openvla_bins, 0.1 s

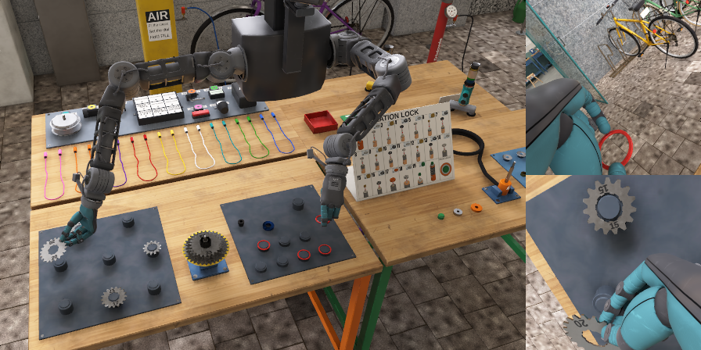R -622 204 1589, -64 68 -35, 18 58 80, 0, tips 15 40 123, 23 52 125, 6 52 124, -10 43 56. L 175 133 1468, -9 86 50, 12 -49 87, 23, tips 16 -20 107, 17 -72 108, 6 -45 62, -10 -43 56. Base. Camera 1303, 2 -76 -65

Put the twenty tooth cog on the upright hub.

128 123 124 128 128 128 0 128 128 128 128 128 128 128 128 128 128 128 128 128 128 128 128 128 128 21 128 128 128 128 128 128 128 128 128 128 128 128 128 128 128
